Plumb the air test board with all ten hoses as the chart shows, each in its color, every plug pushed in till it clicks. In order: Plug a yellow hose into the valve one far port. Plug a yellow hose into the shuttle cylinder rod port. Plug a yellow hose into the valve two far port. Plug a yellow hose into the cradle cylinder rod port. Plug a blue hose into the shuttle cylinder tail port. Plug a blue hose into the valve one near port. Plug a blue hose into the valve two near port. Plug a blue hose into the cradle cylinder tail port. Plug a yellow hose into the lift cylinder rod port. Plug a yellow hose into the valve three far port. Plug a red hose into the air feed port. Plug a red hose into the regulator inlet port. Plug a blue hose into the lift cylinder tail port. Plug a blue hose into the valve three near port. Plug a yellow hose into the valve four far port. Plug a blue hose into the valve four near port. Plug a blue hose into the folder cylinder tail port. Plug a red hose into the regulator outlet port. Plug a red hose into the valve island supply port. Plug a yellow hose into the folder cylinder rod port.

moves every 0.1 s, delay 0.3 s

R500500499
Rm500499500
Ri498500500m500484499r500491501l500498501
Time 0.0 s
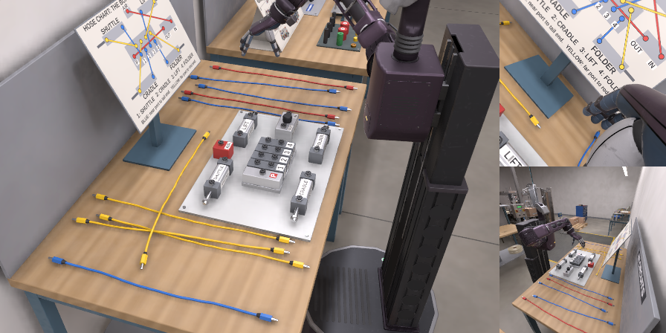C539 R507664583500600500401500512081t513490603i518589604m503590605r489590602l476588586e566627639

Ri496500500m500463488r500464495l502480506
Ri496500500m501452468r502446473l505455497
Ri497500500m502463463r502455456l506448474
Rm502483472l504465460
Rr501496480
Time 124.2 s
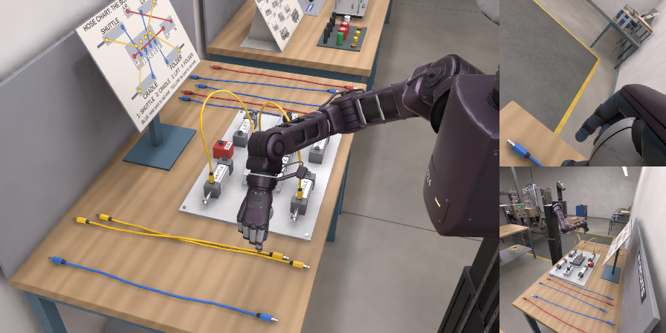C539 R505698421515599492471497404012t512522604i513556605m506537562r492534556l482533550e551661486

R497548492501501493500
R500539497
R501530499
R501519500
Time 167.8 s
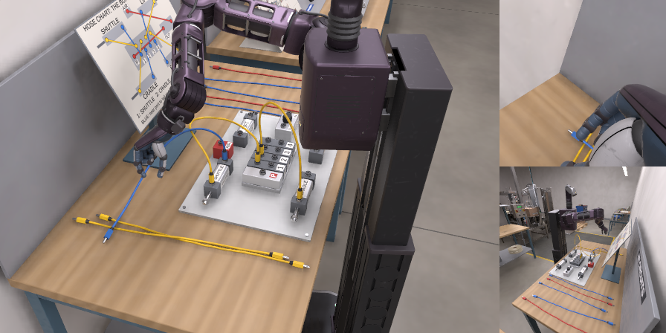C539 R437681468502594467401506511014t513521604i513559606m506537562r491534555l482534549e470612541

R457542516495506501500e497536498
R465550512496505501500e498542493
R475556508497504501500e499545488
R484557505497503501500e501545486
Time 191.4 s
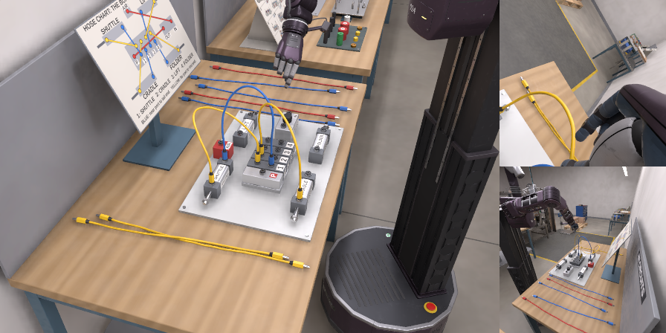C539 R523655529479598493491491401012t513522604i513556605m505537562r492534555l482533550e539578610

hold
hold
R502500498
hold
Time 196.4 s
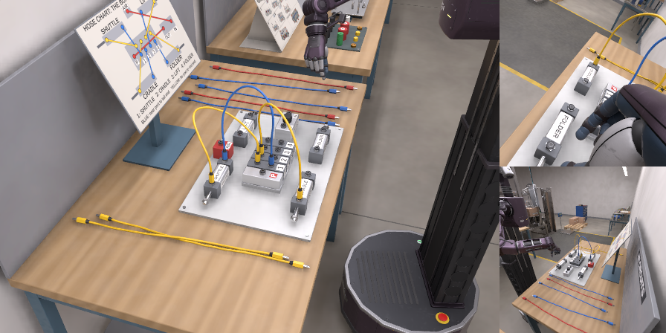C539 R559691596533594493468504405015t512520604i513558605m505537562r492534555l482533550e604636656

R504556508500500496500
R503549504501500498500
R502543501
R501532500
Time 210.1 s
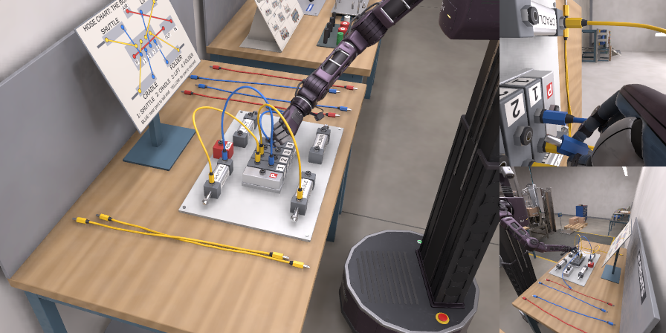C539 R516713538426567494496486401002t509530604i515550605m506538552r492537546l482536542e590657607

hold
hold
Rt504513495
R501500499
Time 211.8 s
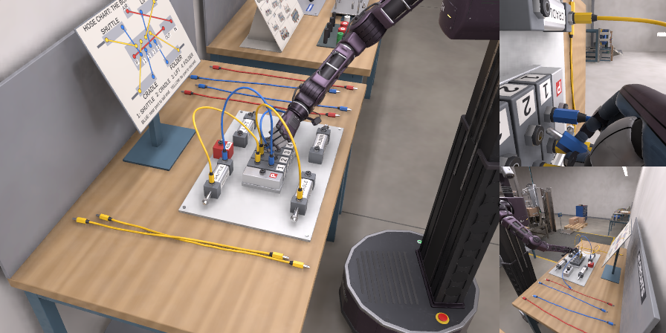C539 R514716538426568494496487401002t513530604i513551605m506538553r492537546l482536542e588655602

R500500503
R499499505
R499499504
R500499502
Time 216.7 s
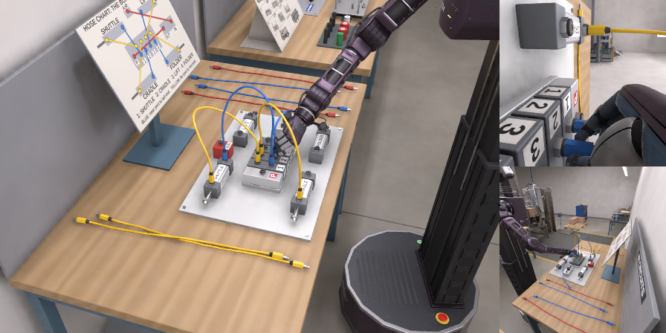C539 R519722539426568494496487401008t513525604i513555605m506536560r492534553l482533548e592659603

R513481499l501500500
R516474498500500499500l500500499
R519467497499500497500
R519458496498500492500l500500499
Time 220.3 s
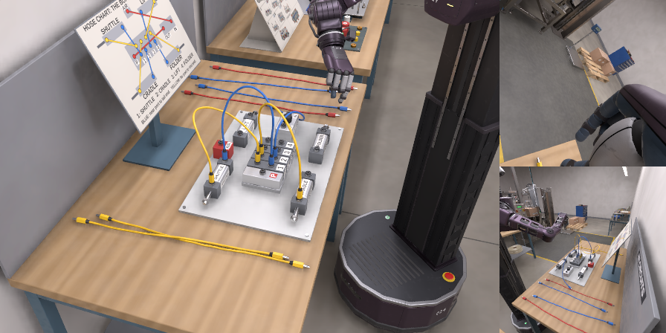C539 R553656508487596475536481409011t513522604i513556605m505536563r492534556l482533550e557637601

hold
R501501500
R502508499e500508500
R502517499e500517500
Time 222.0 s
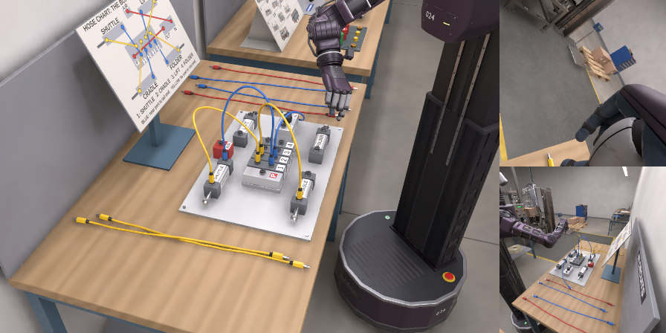C539 R553668508487596475536481409011t513522604i513556605m505536563r492534556l482533550e557650603

R486512549507484513500
R484511555509482513500
R484510558510481512500e492482543
R484509559511479511500e491472543
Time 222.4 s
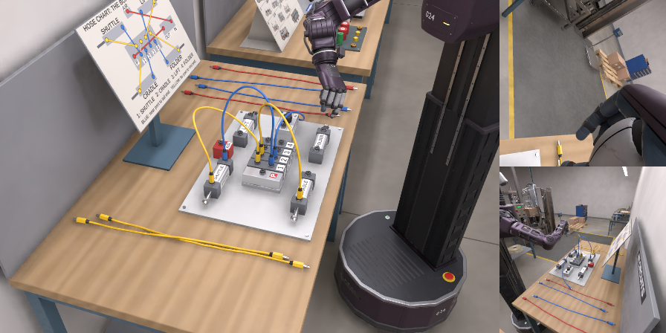C539 R548673521475594478552494415014t513521604i513558605m505536563r492534556l482533550e554648615

R485508560513478509500e491465540
R485508561514476508500e493462536
R485508559515475507500e495460531
R485508558516474506500e496460523
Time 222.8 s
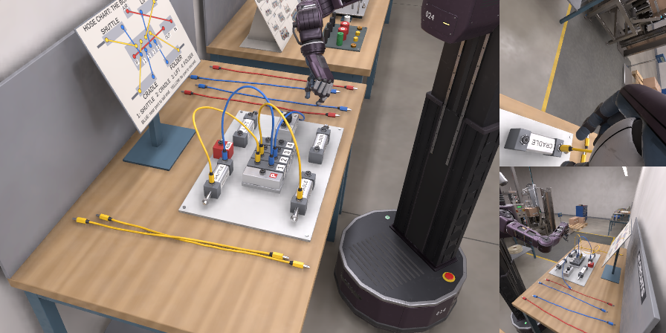C539 R541677546465592482573515433014t513521604i513558605m505536563r492534556l482533550e551639632

R486509557517474505500e498465518
R487510556517473504500e499469513
R487511554518473503500e499474507
R488513551519473502500e498476501
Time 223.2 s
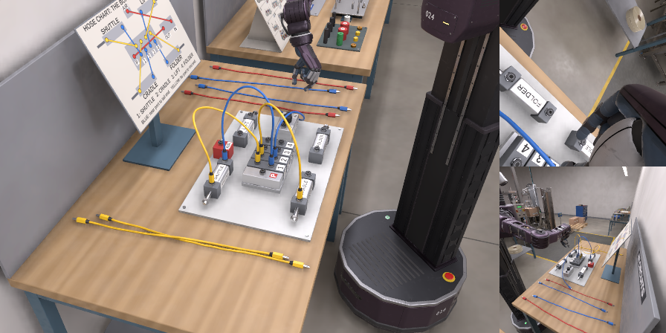C539 R535681570461591488588534467014t513520604i513558605m505536563r492534556l482533550e550624643

R489516549520474501500e497478496
R490518546520474500500e496481492
R489522544521475499500e494486485
R490526542521475498500
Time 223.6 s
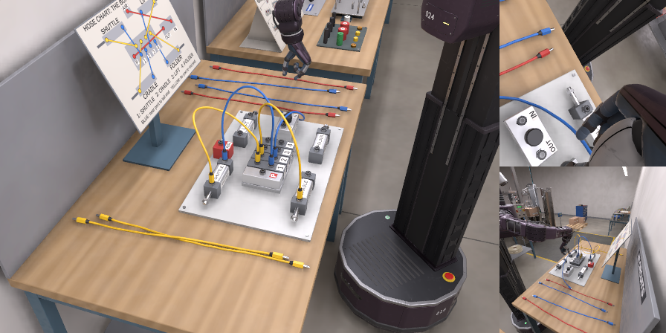C539 R530686592461592495591540510014t513520604i513558605m505536563r492534556l482533550e550614645

R490533539522476497500e493504475
R492541536522477497500e493514470
R492547528521480497500e494529464
R495552520517484497500e499539468
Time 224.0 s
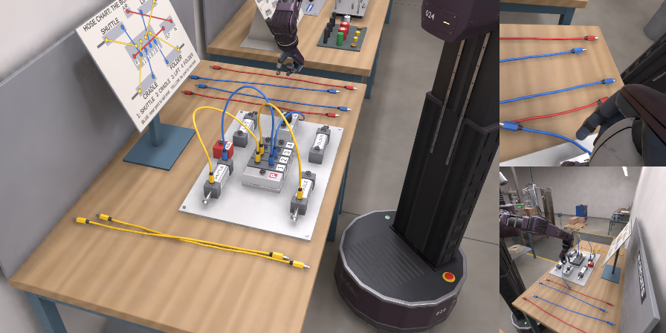C539 R526696610463593507581529551014t513520604i513558605m505536563r492534556l482533550e548612639

R497550512511491499500e503543474
R498544507504496500500
R500534503501499501500
R501525501
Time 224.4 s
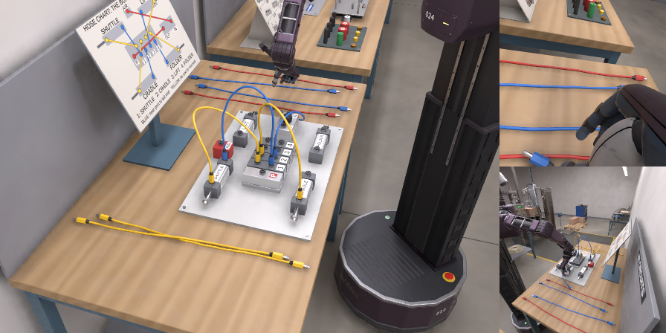C539 R523716621465591522566508574014t513520604i513558605m505536563r492534556l482533550e547626626

R501513499
hold
R501500499
hold
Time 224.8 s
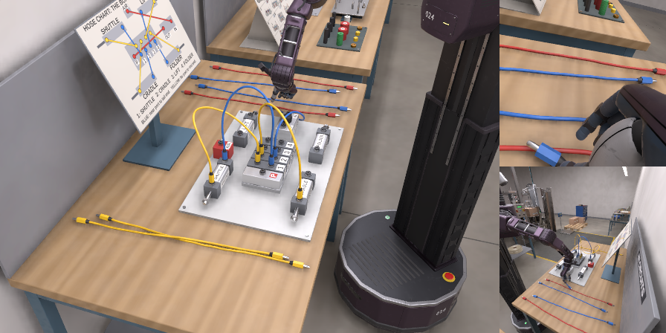C539 R523729623464590523565507576014t513520604i513558605m505536563r492534556l482533550e549635622

hold
R499504503499500502500
R497510507499500505500
R496513509499501506500
R495513509499501506500
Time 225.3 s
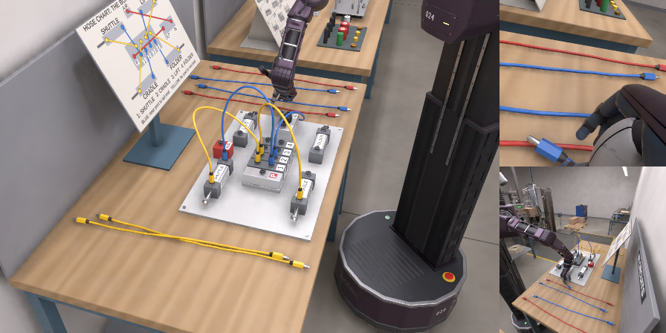C539 R522730623463590523565508576014t513520604i513558605m505536563r492534556l482533550e549636623

R494513506e506515503
R495513504e507517500
R497508503
hold
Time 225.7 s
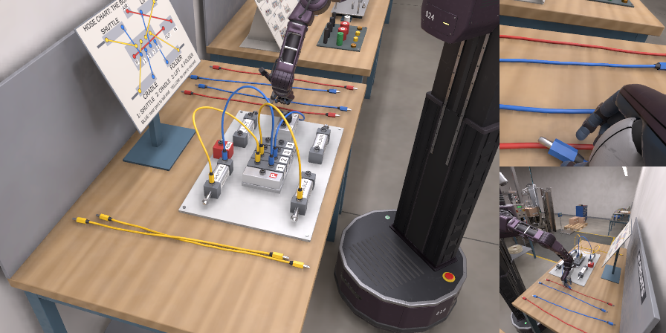C539 R520735626457588522565513575014t513521604i513558605m505536563r492534556l482533550e551641623

R501500499
hold
hold
hold
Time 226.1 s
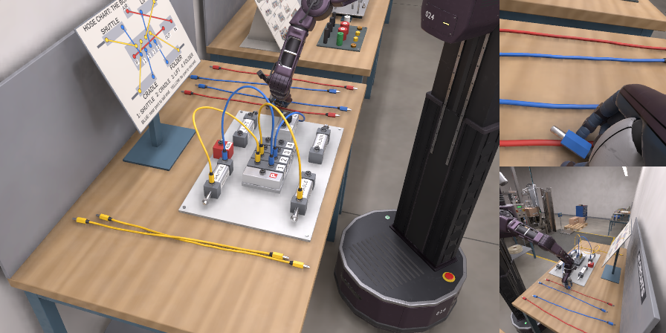C539 R519738627457588522565513575014t513520604i513558605m505536563r492534556l482533550e552643623

hold
hold
hold
R503499501
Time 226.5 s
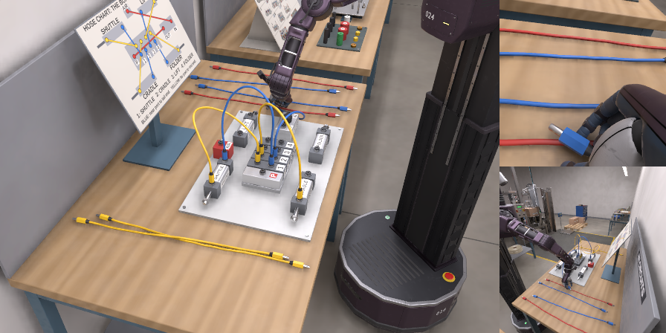C539 R519738627457588522565513575014t513520604i513558605m505536563r492534556l482533550e552643623

R505499503i499501500
hold
R502499501
hold
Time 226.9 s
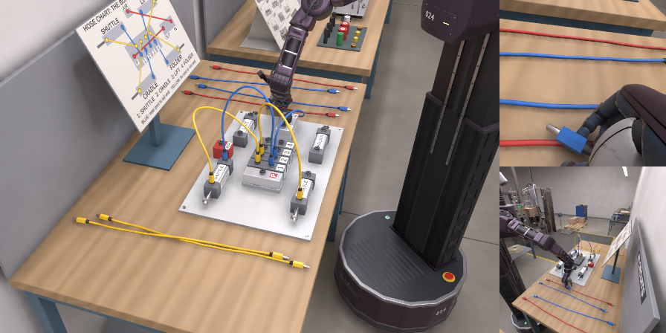C539 R520738628457587522565513575014t513521604i513558605m505536563r492534556l482533550e552643624

hold
Rt500503500i500497500
Rt500504500i500496500
Rt500504500i500496500
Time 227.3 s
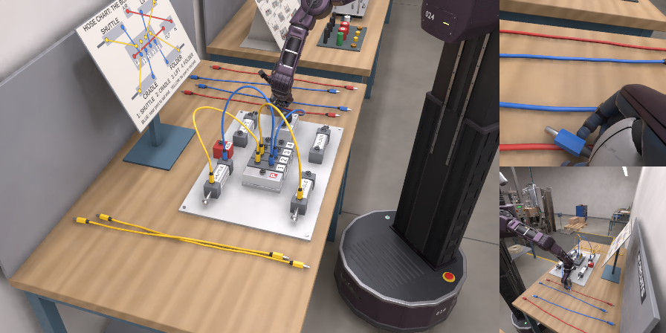C539 R520738628457587522565513575014t513521604i512559605m505536563r492534556l482533550e552643624

Rt500504500i501495500
Rt500503500i501495500
Rt499503500i500495500
Rt500503500i500495500
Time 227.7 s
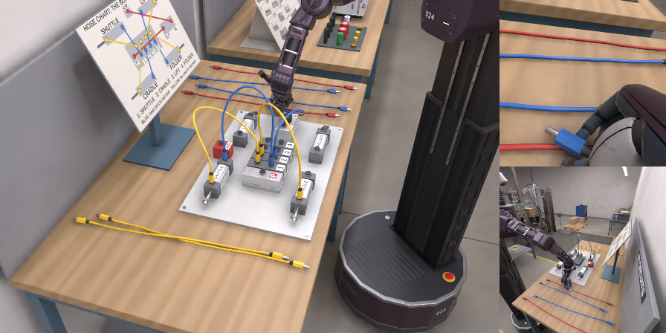C539 R520738628457587522565513575008t513525604i513555605m505536563r492534556l482533550e552643624

Rt500504500i499500500
Rt501509498i502490497m500500499r500500499l500500499
Rt502518493i504481492m501500497r500500497l500500498
Rt503523490i505475489
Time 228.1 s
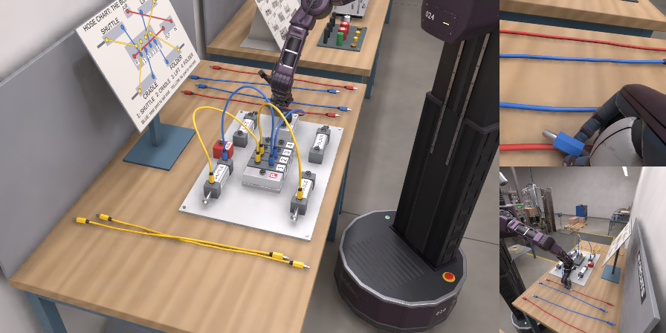C539 R520738628457587522565513575004t513527605i513551606m505536563r492534556l482533550e552643624

Ri502482491m500500497l501500498
Rm500500497r500500498l501500498
Rt503510497i501491496r500500498
Rt504507498i501493497m500500497r500500498l500500498
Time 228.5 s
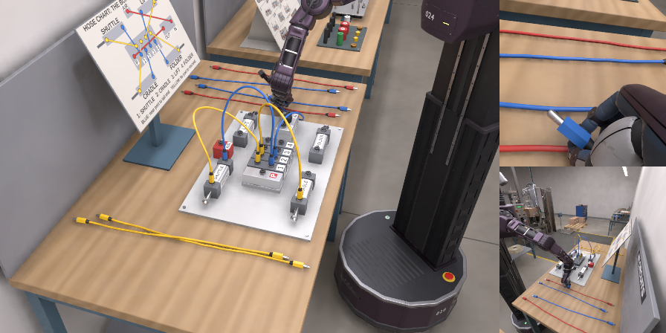C539 R520738628457588522565513575000t511536602i515541603m506536560r492534553l482533548e552643624

Rr500500498l500500498
Rt503500502i498502502m500500505r500500504l500500504
Rl500500504
hold
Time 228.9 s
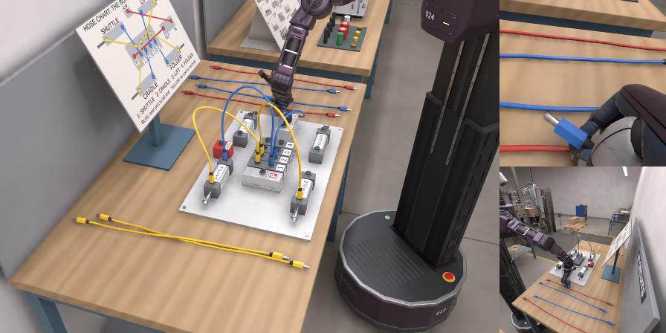C539 R520738628457588522565513575000t510536602i515542603m505536556r492534551l482533546e552643624

R501499500t502504500i500498500
Rt502505500
Rt502506500i500501501
R502499500t502507499i500502500
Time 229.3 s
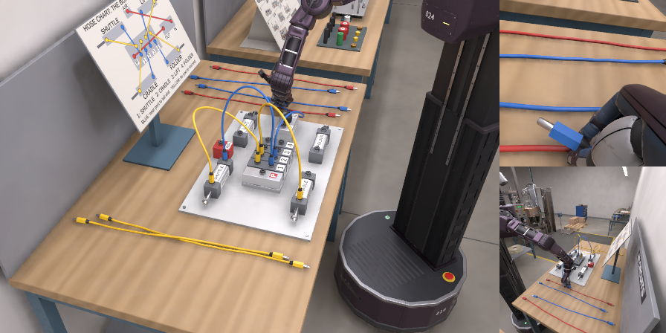C539 R520737628457587522565514575000t511534605i514543605m505536562r492534555l482533550e552643624

R502496500t502511496i501492497
R501491500t504523490i504479490m500500498r500500498l500500498
R501479499t504528486i505473485m500500497
R501468499t502520492i503483492r500500497l501500498
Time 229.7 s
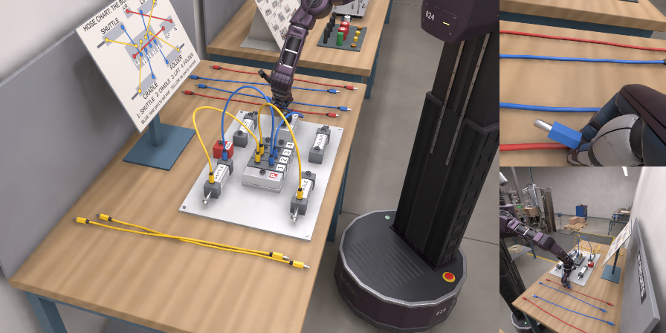C539 R520737628457587522565513575000t511536605i514544606m505536562r492534555l482533550e552642624

R502473499t504519493m500500497l501500498
R501487500t506522491i503482491m500500497r500500498
Rt506524490i503480489r500500498l500500498
Rt506524489i503479489m500500497r500500498l500500498
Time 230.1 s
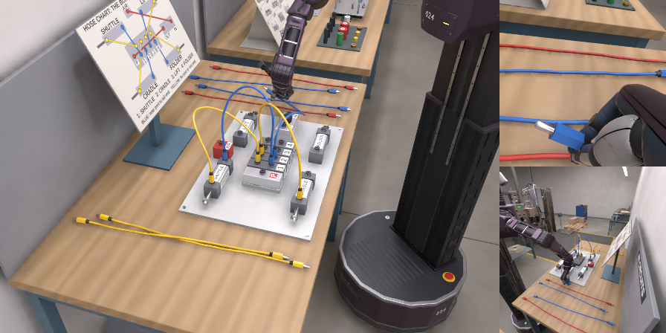C539 R520727628457587522565514575000t509537605i515541605m505536559r492534552l483533548e549634629

Rt507524489i504478488r500500498
Rt507524489r500500498l500500498
Rm500500498
Rt508522489i504481489r500501498l500501499
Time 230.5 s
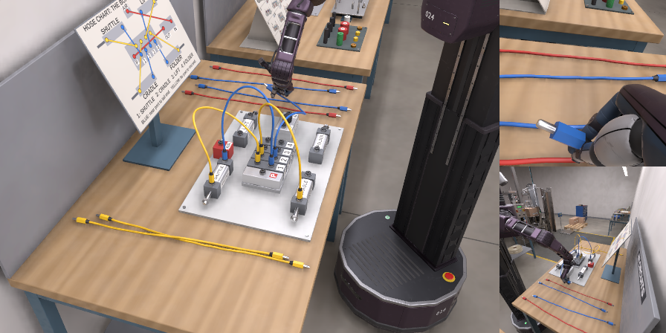C539 R520727628457587522565514575000t508541603i515538604m505537556r492533550l482533545e549634630

Rm500500498l500501499
Rt508522489i504481489m500500498
Rt508522489i504481488r499501499l500501499
Rt508523488i504480487m500500498
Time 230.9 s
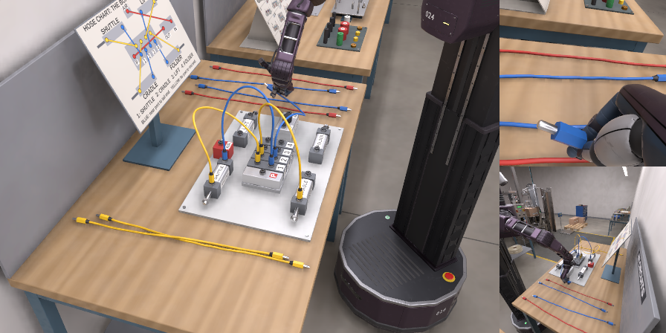C539 R520727628457587522565513575000t508542603i515536603m505538555r492534548l482534544e549634630

Rt508523488i504481487
Rt508524488i504482488r500501500
Ri504482488
Rt508525487i504481487
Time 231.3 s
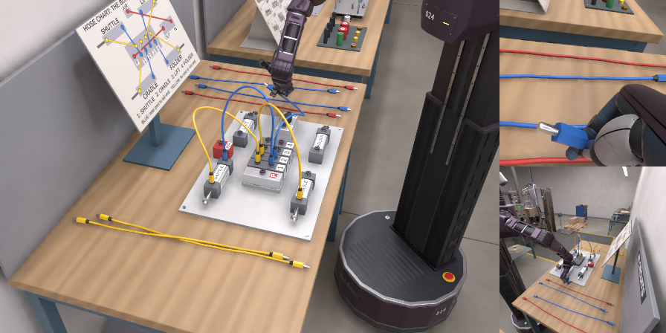C539 R520727628457588522565513575000t508544602i516533601m505539555r491535547l482535543e549634630

Rt509525486
Rt509526486i505480486
Rt509527484i505478484
hold
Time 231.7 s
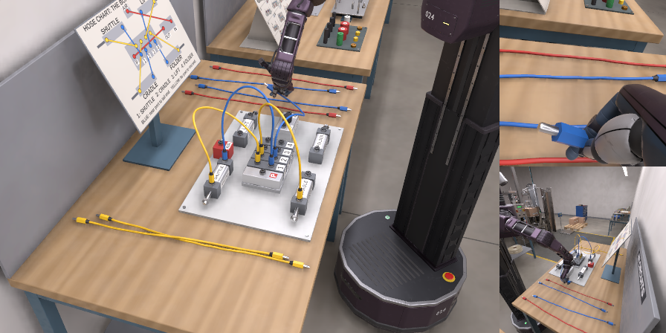C539 R520727628457588522565513575000t507544602i516533602m505540555r492536547l482535543e549634630

hold
Ri505479485
Rt509526485m500499500
Rt507515493i502489493m500498501r500500501l500500501
